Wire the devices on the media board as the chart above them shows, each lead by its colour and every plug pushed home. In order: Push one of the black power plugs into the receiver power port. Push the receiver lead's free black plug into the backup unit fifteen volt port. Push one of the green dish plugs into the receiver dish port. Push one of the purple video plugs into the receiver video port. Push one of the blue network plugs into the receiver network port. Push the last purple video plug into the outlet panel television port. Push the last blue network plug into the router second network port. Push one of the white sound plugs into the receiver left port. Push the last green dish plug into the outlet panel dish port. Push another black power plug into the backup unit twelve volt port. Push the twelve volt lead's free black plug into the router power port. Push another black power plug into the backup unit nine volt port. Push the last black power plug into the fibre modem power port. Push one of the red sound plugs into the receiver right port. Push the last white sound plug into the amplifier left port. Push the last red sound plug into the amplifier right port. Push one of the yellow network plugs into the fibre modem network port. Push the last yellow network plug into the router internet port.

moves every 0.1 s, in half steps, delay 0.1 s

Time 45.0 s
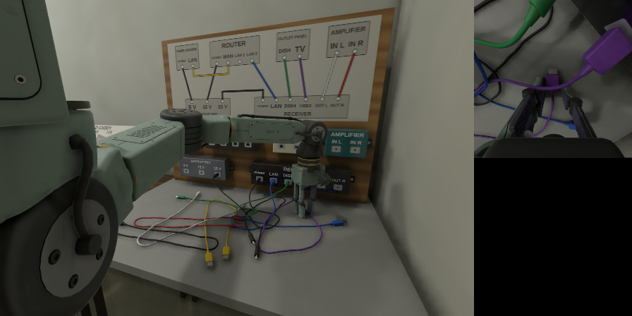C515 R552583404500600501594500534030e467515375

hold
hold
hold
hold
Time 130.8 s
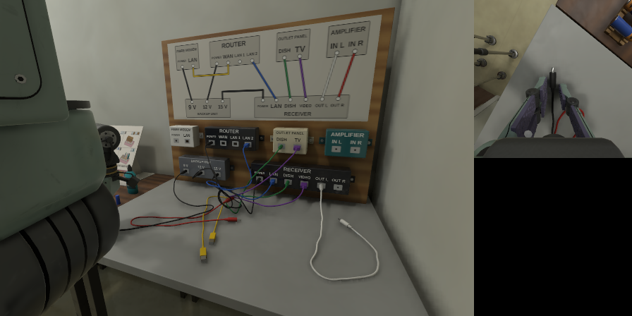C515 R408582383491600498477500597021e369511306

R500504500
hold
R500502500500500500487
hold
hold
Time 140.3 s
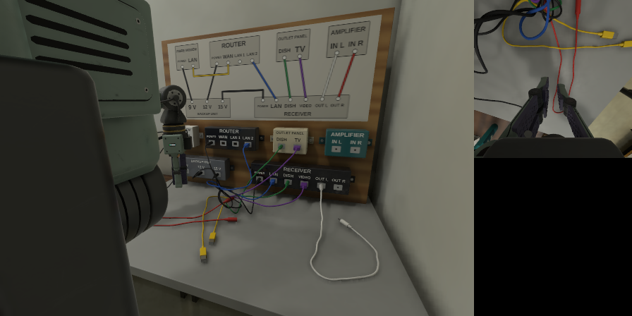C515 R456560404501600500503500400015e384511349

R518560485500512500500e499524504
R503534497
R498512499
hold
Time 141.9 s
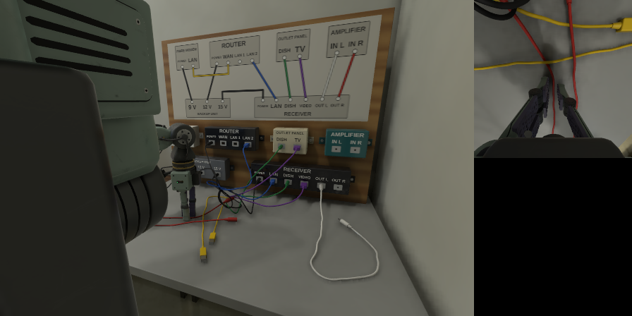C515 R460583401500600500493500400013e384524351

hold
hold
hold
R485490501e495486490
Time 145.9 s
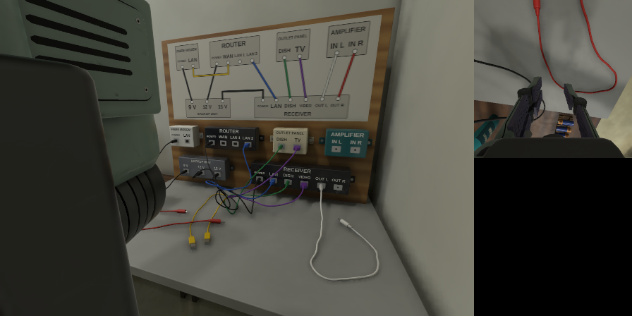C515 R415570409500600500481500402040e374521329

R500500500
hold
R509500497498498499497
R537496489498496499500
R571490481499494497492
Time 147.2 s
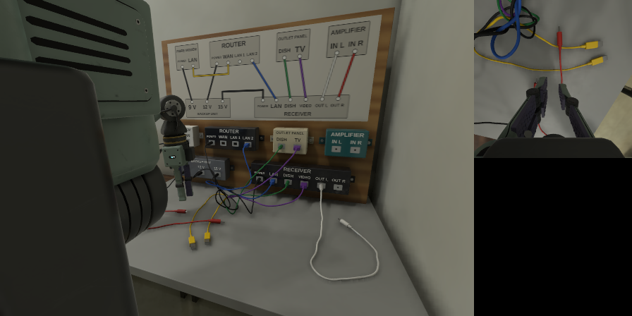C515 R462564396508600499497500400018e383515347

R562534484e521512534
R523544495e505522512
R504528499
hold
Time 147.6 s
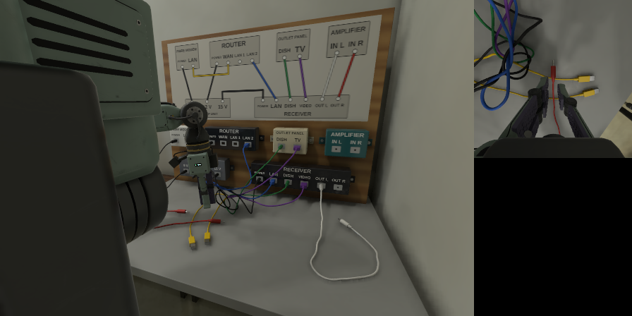C515 R477570393510599500502499400016e388516356

R500500500
hold
R502508501499500502500
R506526500499500510500
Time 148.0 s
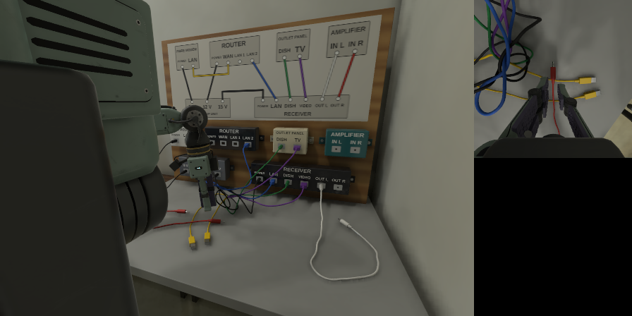C515 R477571393510599500502500400016e388516356

R509538499499498515500
R508542501503498511500
R504536499502500507500
R503532499
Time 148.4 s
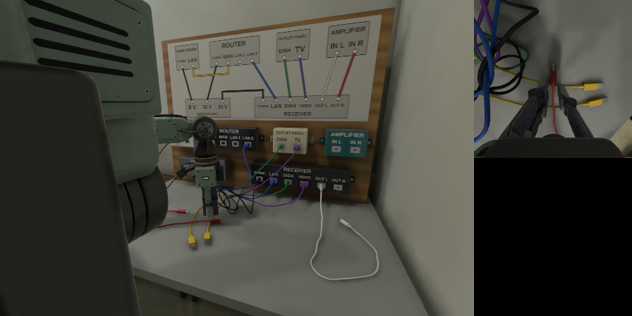C515 R479579393502600500503500400016e392517361

R500524500e501506503
R500512500e500500500
hold
hold
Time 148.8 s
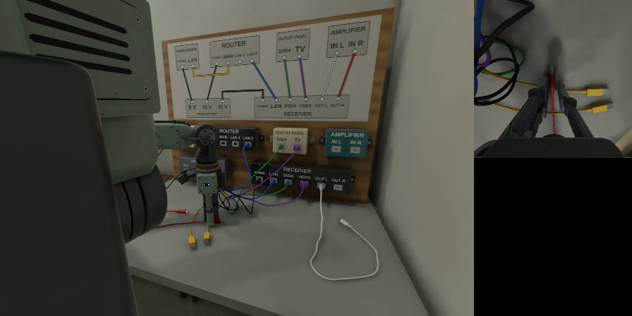C515 R479582392501600500502500400016e393518363

hold
R500504500500500500492
hold
hold
R499502502
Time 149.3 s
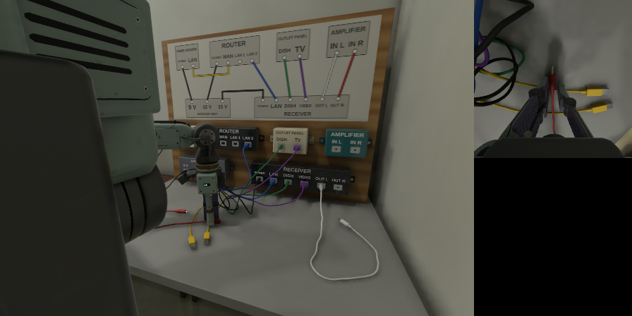C515 R479582392501600500502500400012e393518363

hold
hold
R499502502501500498506
hold
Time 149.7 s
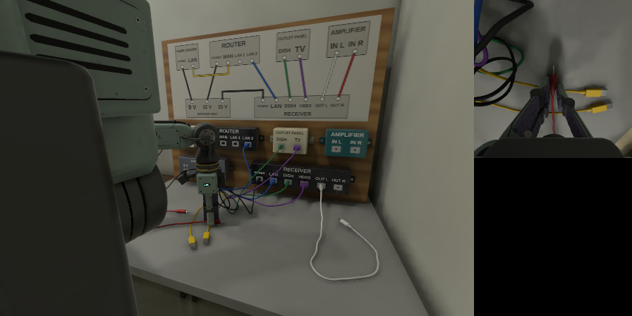C515 R479582392501600499502499400011e393518363

hold
hold
hold
R499474502
R506444502500496500490
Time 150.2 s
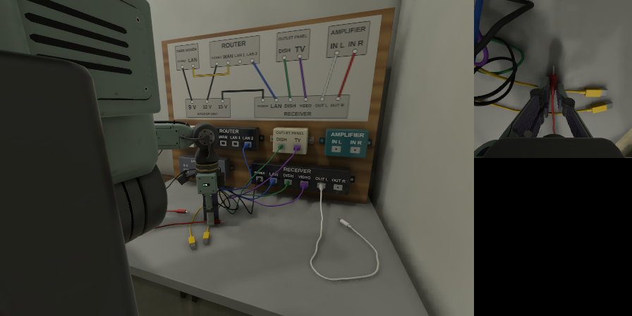C515 R479582392502600499502499400011e393518362

R527422500500486500500e522456516
R556416497501476498500e543444531
R584434494501468498500e564448548
R606458490501460498500e583456561
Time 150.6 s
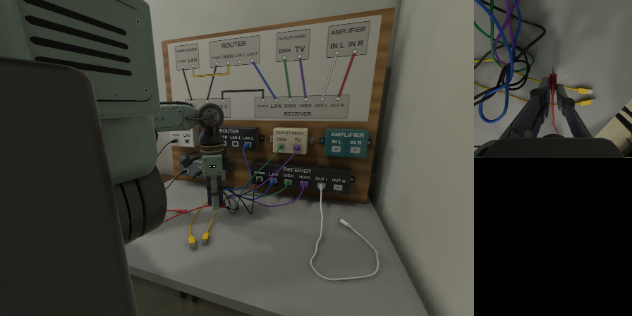C515 R485568392502600500512500401011e397509365

R616480487499460496500e592464559
R618490486502460494500e598468553
R616492485502460494500e603472546
R618492486501458496500e608474541
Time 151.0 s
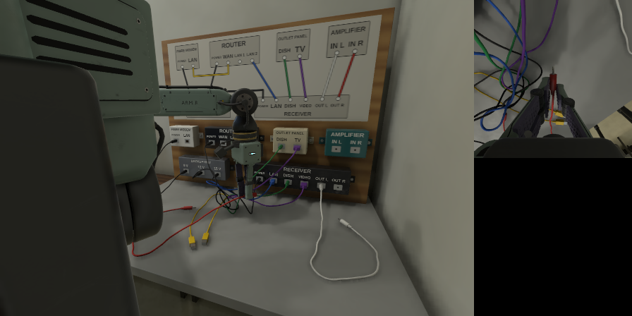C515 R509561390504600502541500409011e417501378

R616492487501460496500e609478533
R618492486504460495500e611506534
R619492484504458495500e615514529
R618494488503458497500e617500515
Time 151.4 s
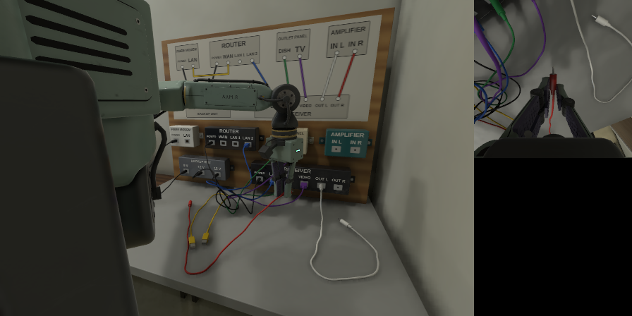C515 R535559387505600504567500425011e442497387

R618496494503458497500e619488503
R618502500503458497500e617494496
R606518522503460497500e606508492
R595532545505464497500e591522492
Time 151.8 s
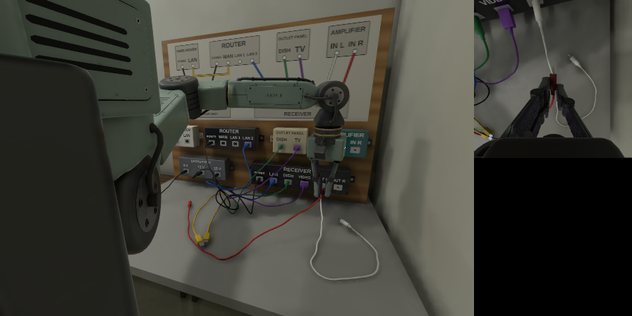C515 R561559386504600507587500450011e468496389

R569540565503478497500e564530496
R544538573503492497500e538530500
R525526565e521524500
R516510549
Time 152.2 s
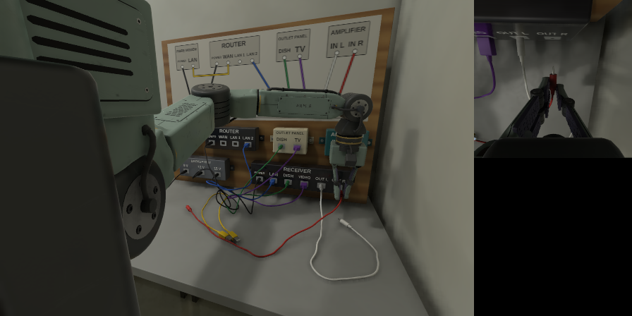C515 R577566398503599509594500466011e484502388

R505502529
hold
hold
hold
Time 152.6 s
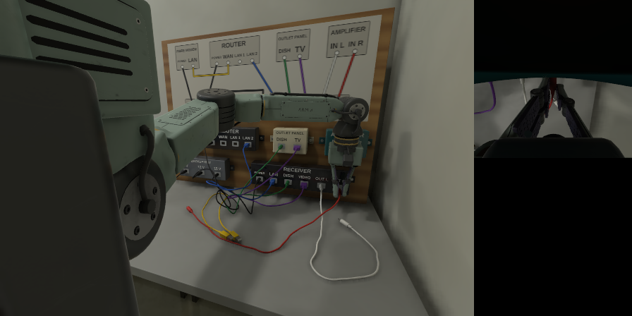C515 R579567405504599510594500466011e487504388

R499500502
R503500505500498500500
R503502509
R503502511499498502500
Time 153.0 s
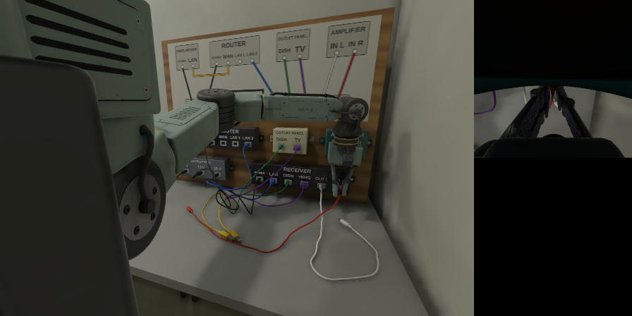C515 R579567405504599510594500467011e487504388

R503502511
R503500509503500499500
R505500512505500497500
R505500512507500498500
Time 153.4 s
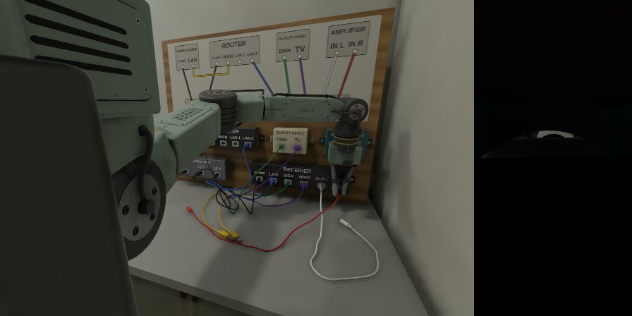C515 R580568407504599511594500467011e488505387

R505500512509500497500
R504500514510500495500
R507500517510500495500
R508498521509500497500
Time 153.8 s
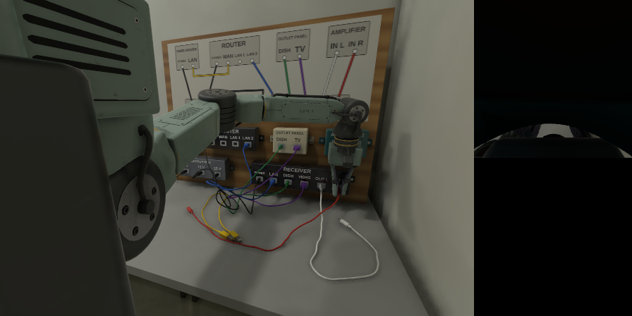C515 R580568408505599515594500467011e487505387

R509498524508500496500
R509500524
hold
hold
hold
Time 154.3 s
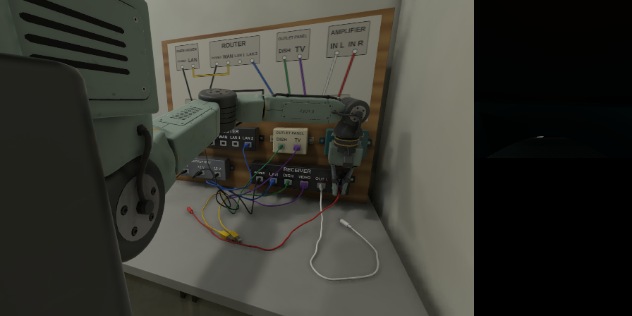C515 R580568409505599516594501467011e488505387

R507500523508500496500
R508500526
hold
hold
R503500509503500499500
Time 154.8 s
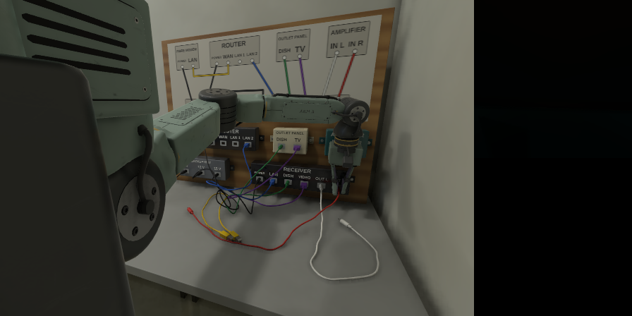C515 R581568410505598517594501467011e488505387

R499500502500500500510e501492498
R500500500
hold
hold
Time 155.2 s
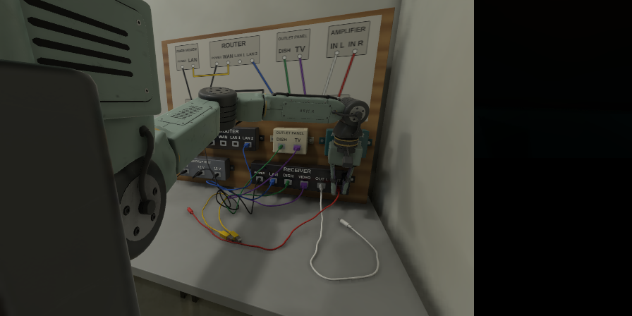C515 R581568410505598517594501467021e488504387

R497498495
R491480476
R484462453499494502500
R485460424496472501500e492464491
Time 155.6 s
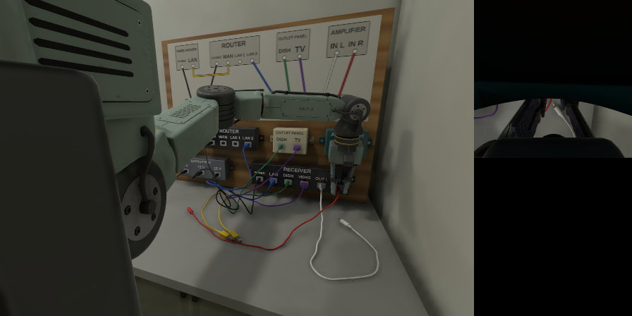C515 R579565406505598517595501468021e487502387

R487474403491446501500e506468487
R495502404487428500500e521484488
R504530417485422499500e526502492
R505550453489448501500
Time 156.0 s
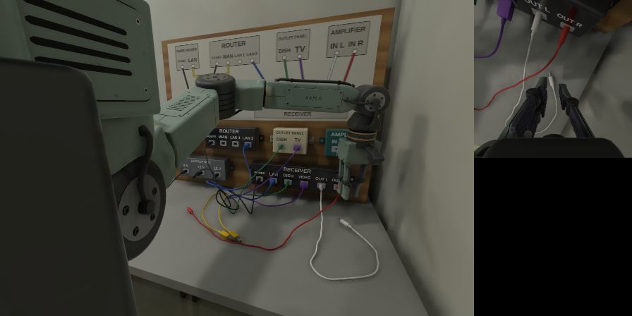C515 R578562387499599512600500509021e487496385

R502554482496478501500
R499536497498494499500
hold
hold
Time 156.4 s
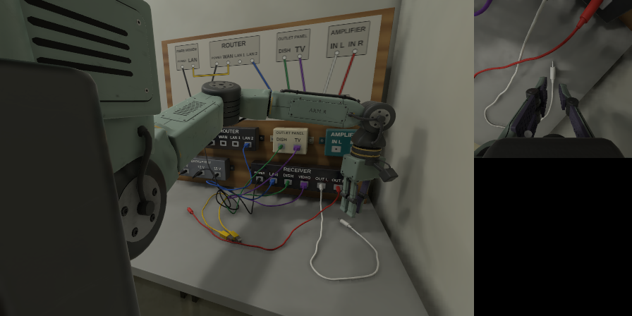C515 R578571383497600508596500527021e490500385

hold
R499520502
R499540504
R498546506e501516504
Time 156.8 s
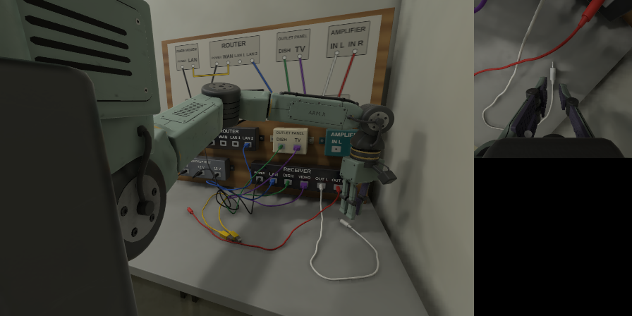C515 R578574383497600508596500526021e490501386

R499540504
R499532502
R499526502
R499516502
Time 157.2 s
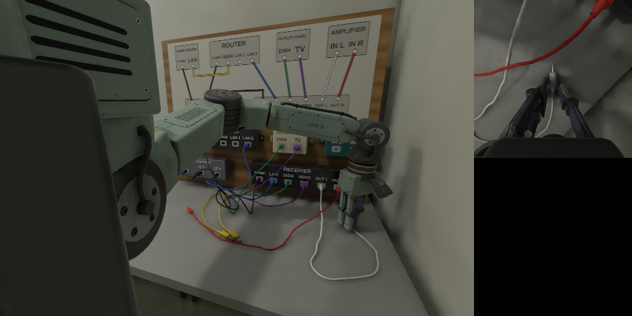C515 R578582384497600508596500526021e490505387

hold
R500502500500500500488
hold
hold
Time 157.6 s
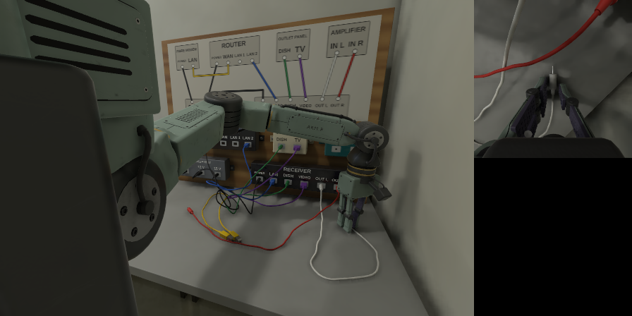C515 R577583384497600508596501526020e490506387

hold
hold
hold
R500500500501500498497
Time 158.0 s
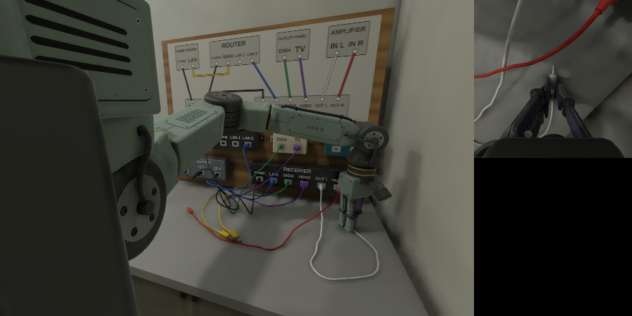C515 R577583384497600508596501526011e490506387

hold
hold
hold
hold
R500468500
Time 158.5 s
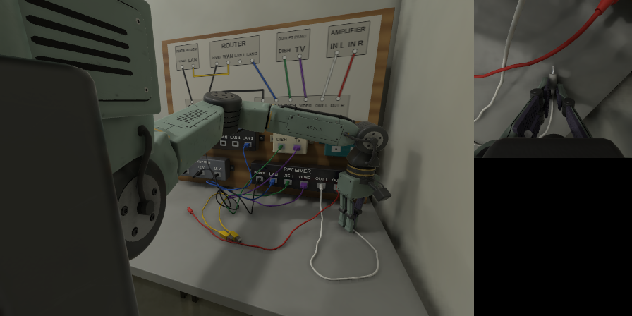C515 R577583384498600508596500526011e490506387

R499432497500504500494
R493400489500518500494e487448489
R486384485502534501494e479456493
R480376504502544501500e470474501
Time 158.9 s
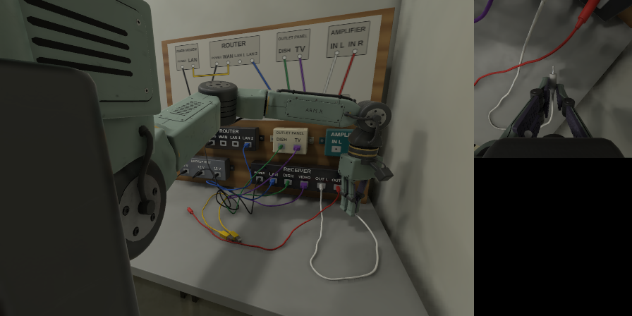C515 R577567382499600509599499517011e488500386

R476380530499548502500e470476501
R477380545499552502500e474468496
R483392551499548502500e483472493
R496430570500538500500e500484494
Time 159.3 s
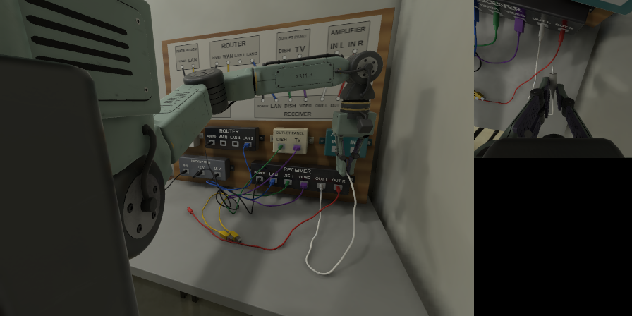C515 R572540388502600509598500481011e481494386

R511474581502524501500
R519500571502512501500
R518504554
R511504531
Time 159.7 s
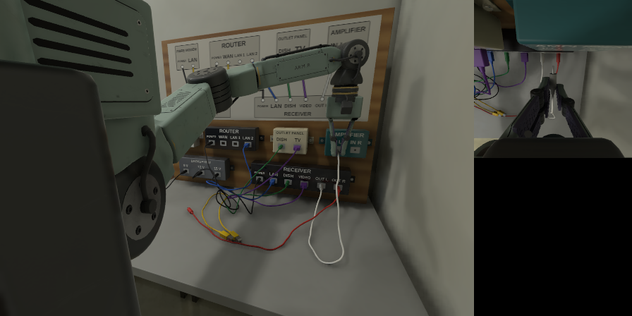C515 R574534403503600508594500465011e484493385

hold
hold
hold
hold
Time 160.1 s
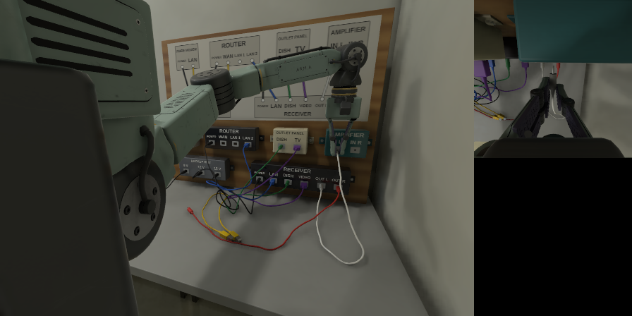C515 R574535406503600509594500465011e486494384

R503500505
R506500508
R505500510
R505500510
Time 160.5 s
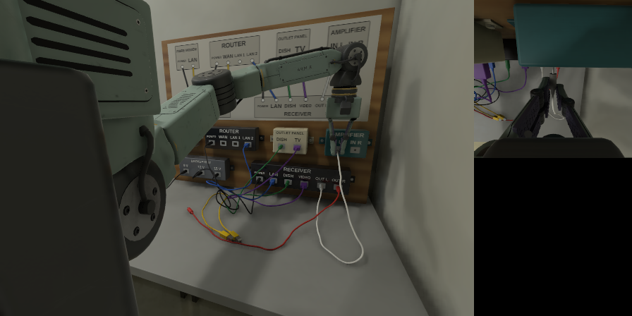C515 R575535407503600509594500465011e487494384

R503500509500498500500
R503500509
R505500512
R505500512
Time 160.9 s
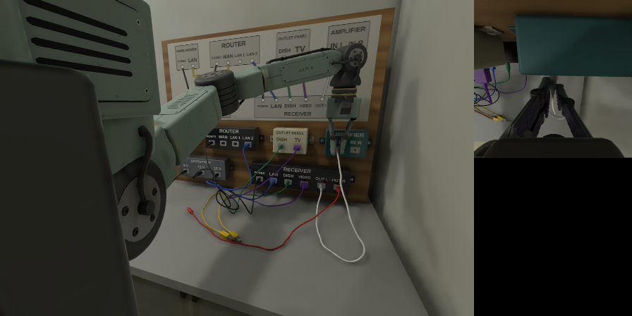C515 R576535409503600508594500466011e488495384

R506500513
R506500513
R506500514
R506500519505502497500
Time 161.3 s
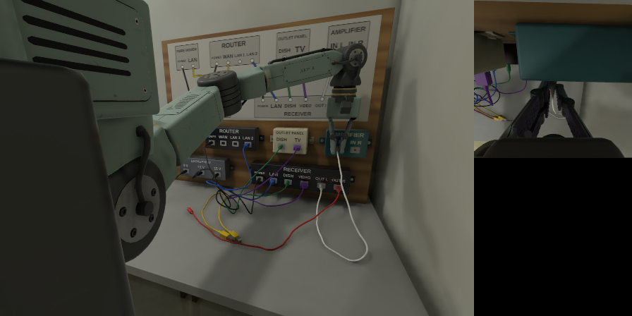C515 R576535410502600507594500466011e490495384

R508500521
R510500520506500496500
R509500518
hold
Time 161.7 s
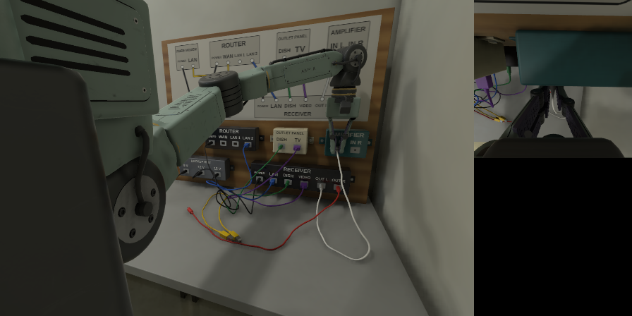C515 R576535411502600507594501466011e491495383

hold
R504500508503500499500e497490497
R500500500500500500510
R501500498
hold
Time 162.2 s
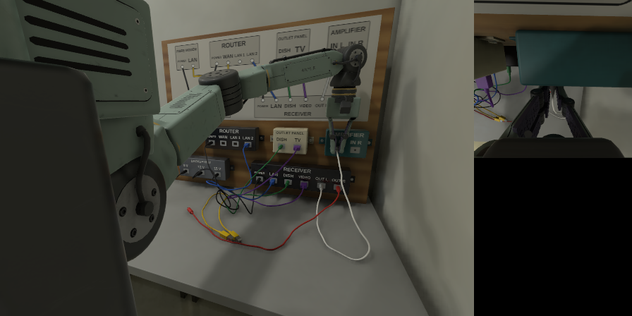C515 R576535411502600507594501466011e491494383

hold
R499496497
R492480480
R479464460500498500500
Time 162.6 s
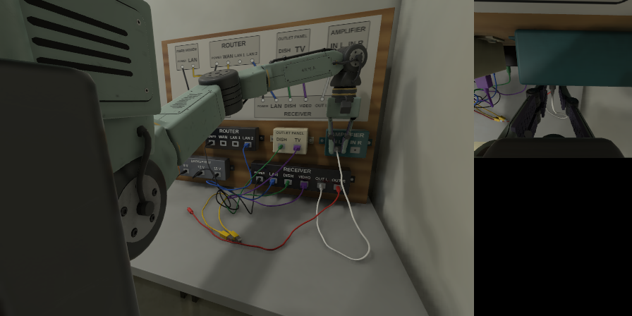C515 R577534411502600507594501466021e490494383

R455460443500494500500
R430472437500488500500e421470510
R407498443500482500500e397478513
R396520452497476501500e391490511
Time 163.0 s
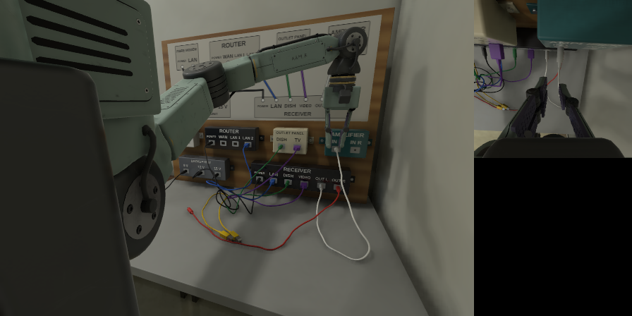C515 R568527400502600508596500470021e479489384

R390530456497474501500
R391530460497474501500
R389530466497474501500
R386530476497474501500e389504487
